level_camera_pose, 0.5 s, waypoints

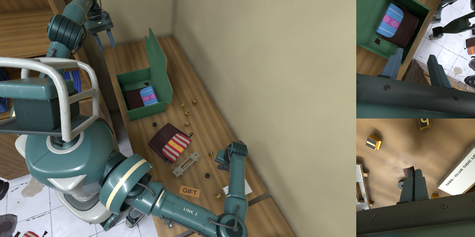R 294 892 290, 0 100 -1, 91 0 -42, 1. L -284 611 767, 26 90 -34, -80 0 -61, 46. Base. Camera 965, 7 85 53, 100 -8 0
R574723322500600499591500458001 L429653442526590466420500439046 B500500500

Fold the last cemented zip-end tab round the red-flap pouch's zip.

R561723352500600499599500515000 L429653442525590466420500440046
